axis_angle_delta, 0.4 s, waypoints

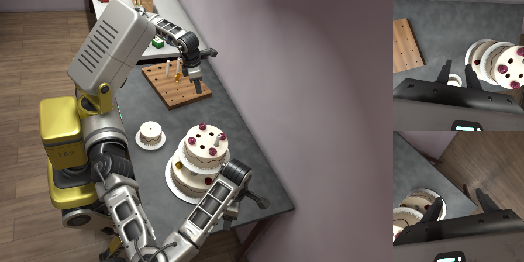R 358 -404 269, 12 -8 -99, -58 -82 -1, 80. L 445 112 314, 30 -10 -95, -26 -97 2, 33. Base. Camera 24 -689 1062, 33 58 -74, 93 -35 14

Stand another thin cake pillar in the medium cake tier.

right position: 0.0 0.0 0.0
left position: 0.5 14.4 -3.5; rotation: 0.01 0.16 0.99 18.6
base: 0.0 0.0 0.0
